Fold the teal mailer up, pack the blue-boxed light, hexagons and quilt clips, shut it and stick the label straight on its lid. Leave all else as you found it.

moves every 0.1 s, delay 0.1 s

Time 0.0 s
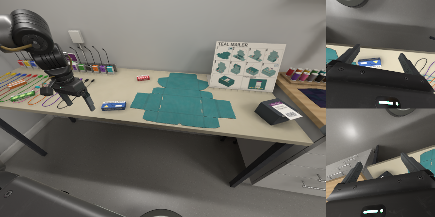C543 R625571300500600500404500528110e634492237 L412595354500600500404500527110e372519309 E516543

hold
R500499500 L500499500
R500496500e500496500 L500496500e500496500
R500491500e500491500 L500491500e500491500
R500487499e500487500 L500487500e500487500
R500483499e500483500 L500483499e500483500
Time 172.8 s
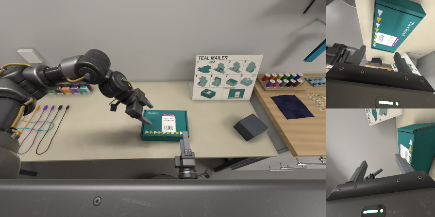C555 R524630305499502600500600498080e578642209 L488625329550586498503500600080e394570323 E500555

hold
hold
hold
R499500499
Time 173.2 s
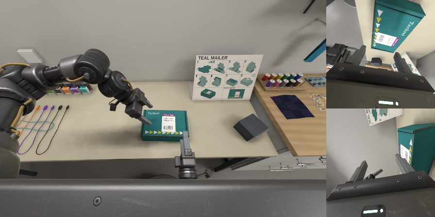C555 R525630306499502600500600498080e578642209 L488624329550586498503501600080e393570323 E500555

hold
hold
R500500499
hold
hold
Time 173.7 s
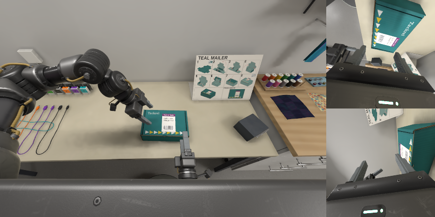C555 R524630305499501600500600499080e578642209 L488625329550586498503501600080e393570323 E500555

hold
hold
hold
hold
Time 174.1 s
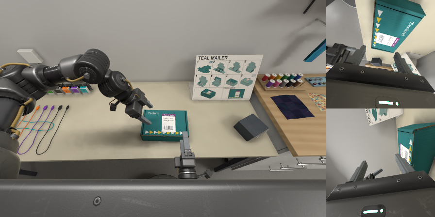C555 R524630305499502600500600498080e578642209 L488625329550586498503501600080e393570323 E500555

hold
hold
hold
hold
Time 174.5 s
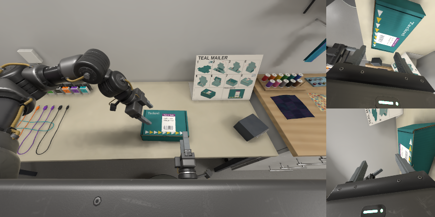C555 R524630305499502600500600498080e578642209 L488625329550586498503501600080e393570323 E500555

done
